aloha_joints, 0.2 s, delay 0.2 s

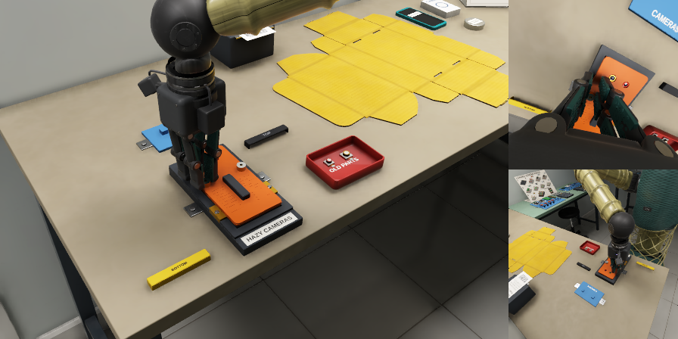R joints 116 11 62 88 -62 -70 50, 755 119 49, -1 1 -100, 28 -96 -1, 14. Torso joints 470. Base. Camera 205 328 536, 67 -37 -64, -48 -88 1
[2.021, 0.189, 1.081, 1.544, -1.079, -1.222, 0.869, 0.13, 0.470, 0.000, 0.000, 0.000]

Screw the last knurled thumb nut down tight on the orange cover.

[2.043, 0.184, 1.052, 1.551, -1.066, -1.201, 1.072, 0.07, 0.471, 0.000, 0.000, 0.000]
